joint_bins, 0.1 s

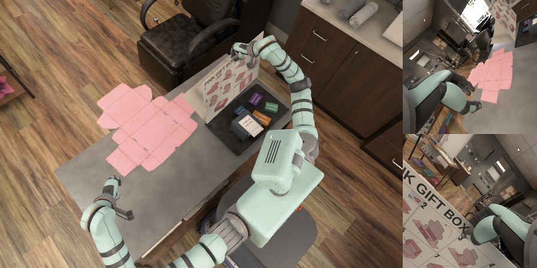R joints 77 68 -18 99 105 -120 73, 552 -305 389, 21 -2 -98, 98 4 21, 0, tips 11 32 103, 17 41 104, 2 42 104. L joints 9 94 34 99 143 -94 13, 421 416 343, 14 -10 -98, -80 57 -17, 24, tips 12 -21 105, 18 -57 105, 4 -57 105. Torso joints 237. Base. Camera 66 400 1252, 31 -34 -89, -68 -73 4

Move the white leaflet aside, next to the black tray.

125 129 133 120 126 132 115 0 128 128 128 128 128 128 128 128 128 128 128 128 128 128 128 128 75 128 128 128 128 128 128 128 128 128 128 128 128 128
